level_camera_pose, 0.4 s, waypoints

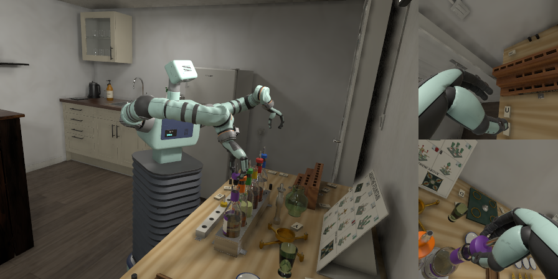R 117 343 868, 0 100 0, 57 0 -82, 24, tips 13 19 104, 20 56 105, 4 56 105. L 382 287 1467, 0 100 0, -97 0 -23, 44, tips 13 -11 105, 18 -68 105, 3 -68 106. Base. Camera 1448, 2 25 97, 100 -6 0
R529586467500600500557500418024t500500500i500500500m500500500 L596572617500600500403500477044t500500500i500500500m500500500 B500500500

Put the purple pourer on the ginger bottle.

R529590466500600500557500418010t504530489i497480492m500490496 L596572617500600500403500477045
